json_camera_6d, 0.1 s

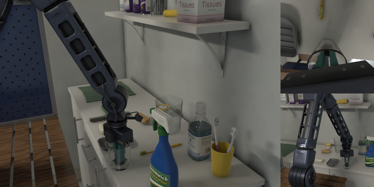R -74 227 982, 3 94 35, 67 24 -70, 15. Camera 586, -3 -94 -34
{"arm": {"position": [-0.074, 0.227, 0.982], "rotation": [0.741, -0.256, 0.620, 0.670, 0.237, -0.703], "gripper": 0.015}}

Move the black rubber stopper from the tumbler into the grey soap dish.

{"arm": {"position": [-0.075, 0.221, 0.980], "rotation": [0.741, -0.256, 0.620, 0.670, 0.237, -0.703], "gripper": 0.000}}
